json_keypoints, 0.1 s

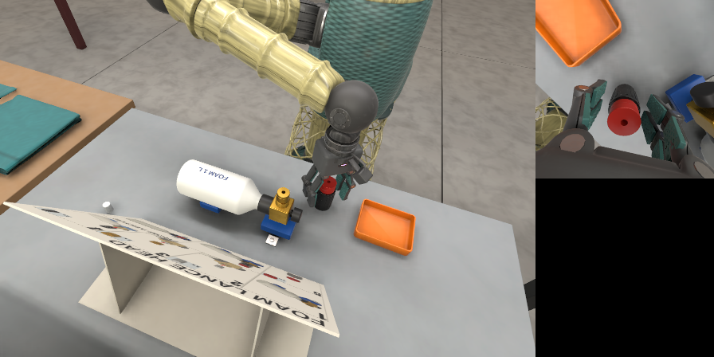R 679 25 50, 0 1 -100, 58 -81 0, 67. Camera 1109 20 563, -62 -20 -76, -34 94 4
{"arm": {"points": [679.0, 24.6, 169.7, 654.1, 60.8, 49.8, 704.8, -10.4, 49.6]}}

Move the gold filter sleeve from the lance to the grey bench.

{"arm": {"points": [673.6, 21.7, 205.7, 654.8, 61.7, 85.9, 703.6, -10.8, 85.8]}}
